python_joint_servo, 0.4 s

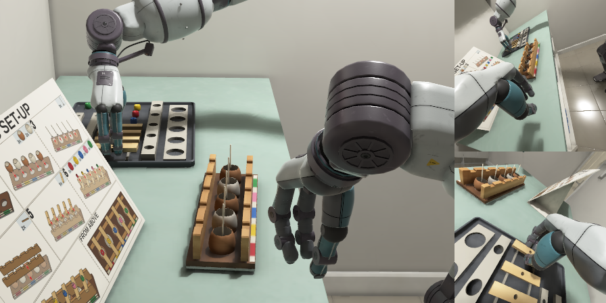R joints 81 39 -85 49 122 -64 -81, 818 -326 44, 0 0 -100, 22 98 0, 15, tips 22 41 153, 33 77 154, 9 76 155. L joints 48 54 -32 92 94 -82 -61, 638 349 142, 0 0 -100, -15 99 0, 20, tips 21 -38 153, 30 -78 155, 6 -78 154. Torso joints 554. Base. Camera 923 974 559, -25 -89 -38, -96 26 2
right.servo_j([1.412, 0.680, -1.488, 0.854, 2.126, -1.118, -1.417])
right.gripper.move(0.015)
right.move_thumb(0.022, 0.041, 0.153)
right.move_index(0.033, 0.077, 0.154)
right.move_middle(0.009, 0.076, 0.155)
left.servo_j([0.834, 0.943, -0.566, 1.598, 1.649, -1.434, -1.057])
left.gripper.move(0.020)
left.move_thumb(0.021, -0.038, 0.153)
left.move_index(0.030, -0.078, 0.155)
left.move_middle(0.006, -0.078, 0.154)
torso.move(0.554)
base.move(0.000, 0.000, 0.000)

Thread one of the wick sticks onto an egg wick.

right.servo_j([1.462, 0.729, -1.532, 1.077, 2.076, -1.033, -1.225])
right.gripper.move(0.001)
right.move_thumb(0.022, 0.051, 0.150)
right.move_index(0.032, 0.072, 0.152)
right.move_middle(0.009, 0.071, 0.153)
